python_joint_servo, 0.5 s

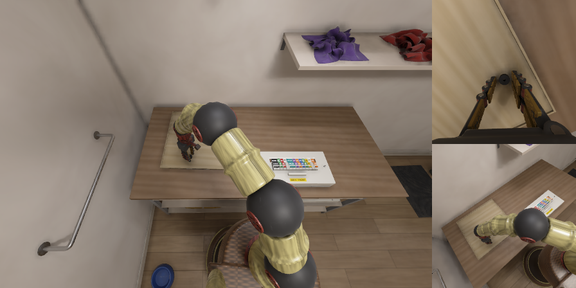R joints -38 36 33 74 0 38 -25, 534 401 855, -1 0 -100, -90 44 0, 39. Torso joints 281. Base. Camera 49 203 1758, 54 4 -84, 8 -100 0
arm.servo_j([-0.672, 0.621, 0.568, 1.296, 0.001, 0.657, -0.440])
arm.gripper.move(0.039)
torso.move(0.281)
base.move(0.000, 0.000, 0.000)

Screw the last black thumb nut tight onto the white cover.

arm.servo_j([-0.671, 0.627, 0.574, 1.295, 0.005, 0.637, -0.452])
